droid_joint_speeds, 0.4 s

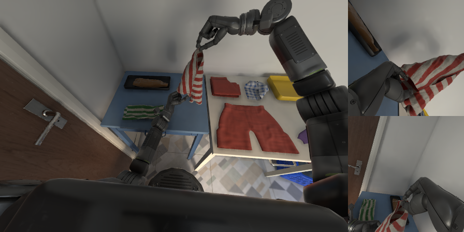R joints 79 32 -53 73 120 -62 -31, 561 -53 1142, -7 60 -80, 39 75 53, 0, tips 14 38 123, 17 52 124, 7 45 62, -11 43 55, -22 42 51. L joints 9 -7 -12 79 126 -20 -32, 548 -15 884, 40 -88 24, -91 -41 0, 14, tips 15 -26 124, 15 -67 125, 6 -44 75, -10 -40 66, -22 -39 59. Torso joints 295. Base. Head 5 55. Camera 83 5 1372, 54 5 -84, 9 -100 0

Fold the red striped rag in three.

[0.00, 0.00, 0.00, 0.00, 0.00, 0.00, 0.00, 1.00, 0.000, 0.000, 0.000, 0.000, 0.000, 0.000, 0.000, 0.000, 0.000, 0.000, 0.000, 0.000, 0.000, 0.000, 0.000, 0.09, -0.05, -0.08, -0.11, 0.18, 0.07, -0.20, 0.85, 0.000, 0.000, 0.000, 0.000, 0.000, 0.000, 0.000, 0.000, 0.000, 0.000, 0.000, 0.000, 0.000, 0.000, 0.000, 0.001, 0.000, 0.000, 0.000, 0.00, 0.00]
